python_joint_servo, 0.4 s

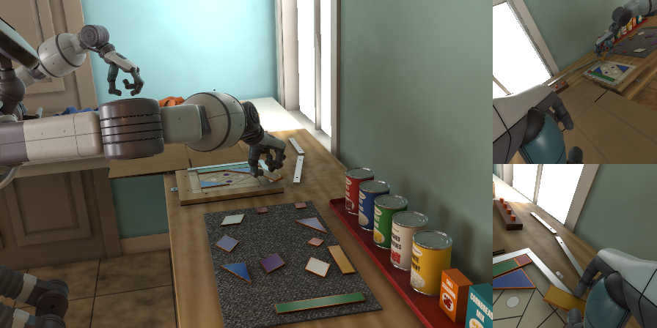R joints 140 42 -112 97 79 -40 47, 853 -89 49, -3 18 -98, 94 34 3, 11, tips 24 35 134, 26 78 136, 9 55 79. L joints 148 104 -86 127 109 -76 5, 480 441 222, -7 -16 -98, -91 41 0, 19, tips 25 -31 133, 25 -86 135, 9 -54 93. Torso joints 293. Camera 448 -1509 641, 22 91 -35, 97 -25 -6
right.servo_j([2.442, 0.731, -1.963, 1.699, 1.383, -0.691, 0.819])
right.gripper.move(0.011)
right.move_thumb(0.024, 0.035, 0.134)
right.move_index(0.026, 0.078, 0.136)
right.move_middle(0.009, 0.055, 0.079)
left.servo_j([2.590, 1.812, -1.504, 2.218, 1.910, -1.333, 0.093])
left.gripper.move(0.019)
left.move_thumb(0.025, -0.031, 0.133)
left.move_index(0.025, -0.086, 0.135)
left.move_middle(0.009, -0.054, 0.093)
torso.move(0.293)

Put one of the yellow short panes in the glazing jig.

right.servo_j([2.358, 0.583, -1.846, 1.750, 0.995, -1.028, 1.495])
right.gripper.move(0.000)
right.move_thumb(0.025, 0.047, 0.129)
right.move_index(0.028, 0.067, 0.130)
left.servo_j([2.595, 1.812, -1.506, 2.220, 1.910, -1.335, 0.095])
left.move_middle(0.008, -0.054, 0.092)
